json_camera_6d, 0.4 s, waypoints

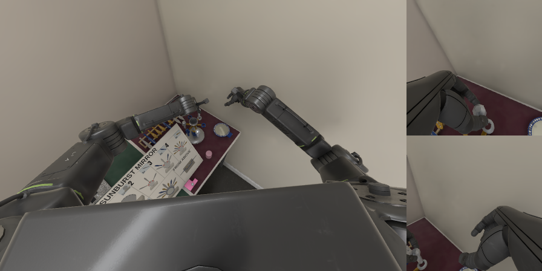R 113 -161 625, -54 24 81, 32 -83 46, 20, tips 13 16 105, 12 62 106, 5 37 62, -8 34 55, -18 33 50. L -26 -142 733, 36 35 86, 34 81 -47, 10, tips 13 -20 105, 13 -48 105, 6 -37 56, -9 -35 50, -18 -34 45. Base. Head -5 61. Camera 781, 0 -48 -88
{"right": {"position": [0.113, -0.161, 0.625], "rotation": [-0.780, -0.504, -0.370, 0.317, -0.830, 0.460], "gripper": 0.020, "thumb": [0.013, 0.016, 0.105], "index": [0.012, 0.062, 0.106], "middle": [0.005, 0.037, 0.062], "ring": [-0.008, 0.034, 0.055], "little": [-0.018, 0.033, 0.050]}, "left": {"position": [-0.026, -0.142, 0.733], "rotation": [0.865, -0.469, -0.177, 0.344, 0.812, -0.471], "gripper": 0.010, "thumb": [0.013, -0.020, 0.105], "index": [0.013, -0.048, 0.105], "middle": [0.006, -0.037, 0.056], "ring": [-0.009, -0.035, 0.050], "little": [-0.018, -0.034, 0.045]}, "base": [0.000, 0.000, 0.000], "head": [-0.086, 1.064]}

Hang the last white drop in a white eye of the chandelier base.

{"right": {"position": [0.113, -0.161, 0.624], "rotation": [-0.780, -0.504, -0.371, 0.317, -0.829, 0.460], "gripper": 0.020, "thumb": [0.013, 0.016, 0.105], "index": [0.012, 0.062, 0.106], "middle": [0.006, 0.036, 0.062], "ring": [-0.008, 0.034, 0.056], "little": [-0.018, 0.033, 0.049]}, "left": {"position": [-0.025, -0.119, 0.775], "rotation": [0.865, -0.470, -0.179, 0.343, 0.812, -0.472], "gripper": 0.000, "thumb": [0.013, -0.025, 0.104], "index": [0.014, -0.043, 0.103], "middle": [0.006, -0.037, 0.056], "ring": [-0.009, -0.035, 0.050], "little": [-0.018, -0.034, 0.045]}, "base": [0.000, 0.000, 0.000], "head": [-0.086, 1.063]}
